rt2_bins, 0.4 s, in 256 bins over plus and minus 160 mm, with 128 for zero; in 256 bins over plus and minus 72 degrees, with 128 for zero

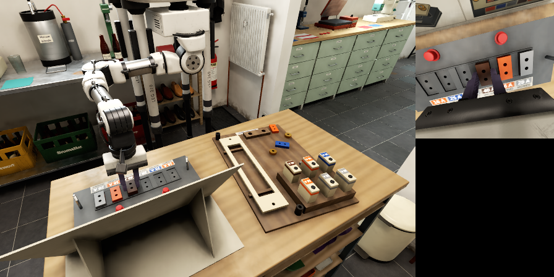R 570 -389 59, 3 -8 -100, -6 -100 8, 27. Base. Camera 1094 -418 579, -69 41 -60, 51 86 -1

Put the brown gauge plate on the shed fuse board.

0 129 127 124 135 132 128 255 128 128 128
